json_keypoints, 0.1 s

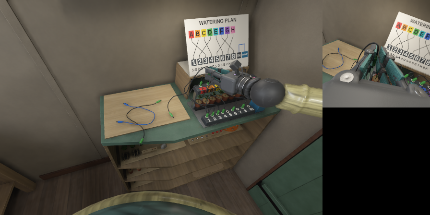R 702 -85 1193, 74 63 -22, 65 -76 0, 10. Base. Camera 131 15 1520, 70 14 -70, 20 -98 0
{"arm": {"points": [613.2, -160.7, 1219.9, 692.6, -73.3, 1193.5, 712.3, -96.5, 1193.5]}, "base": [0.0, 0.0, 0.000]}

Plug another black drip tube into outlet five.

{"arm": {"points": [604.5, -197.0, 1179.9, 690.6, -115.5, 1156.9, 706.0, -135.7, 1157.2]}}
